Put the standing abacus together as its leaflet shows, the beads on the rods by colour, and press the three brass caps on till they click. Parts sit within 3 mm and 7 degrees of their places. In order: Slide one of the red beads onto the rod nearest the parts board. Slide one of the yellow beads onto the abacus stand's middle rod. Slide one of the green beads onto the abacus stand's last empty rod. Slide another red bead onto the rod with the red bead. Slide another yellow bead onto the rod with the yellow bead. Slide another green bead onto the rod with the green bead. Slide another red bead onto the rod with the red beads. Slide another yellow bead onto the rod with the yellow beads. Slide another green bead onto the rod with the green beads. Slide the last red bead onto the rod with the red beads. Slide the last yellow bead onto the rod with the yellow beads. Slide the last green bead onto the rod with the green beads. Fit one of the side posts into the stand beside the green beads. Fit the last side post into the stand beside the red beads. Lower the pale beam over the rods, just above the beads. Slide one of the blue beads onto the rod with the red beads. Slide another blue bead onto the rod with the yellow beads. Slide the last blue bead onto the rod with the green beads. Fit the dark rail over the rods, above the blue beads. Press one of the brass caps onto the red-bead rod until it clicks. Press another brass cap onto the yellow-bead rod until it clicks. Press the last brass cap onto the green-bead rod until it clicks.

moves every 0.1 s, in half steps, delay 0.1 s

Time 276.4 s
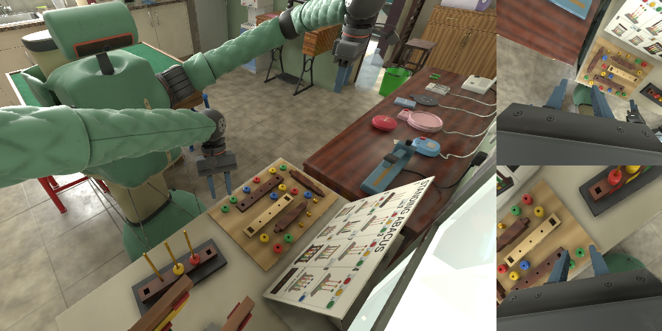C545 R485646365510592463404500473037e416539293 L571579413500600500442500419044e547564530

R498538503
R497518500
R497504500500500500500
hold
hold
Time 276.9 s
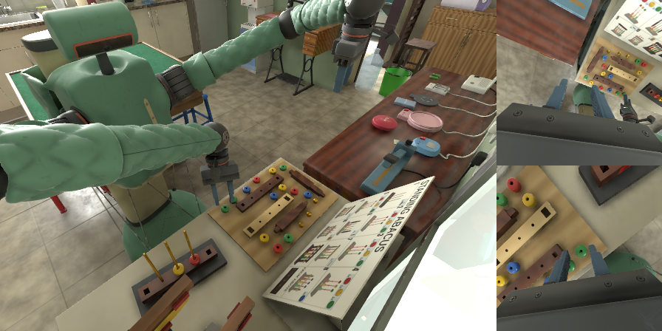C545 R485654366510593464404500473037e420542293 L571579413500600500442500419044e547564530

R498498499
hold
R497498498
R497498498
hold
hold
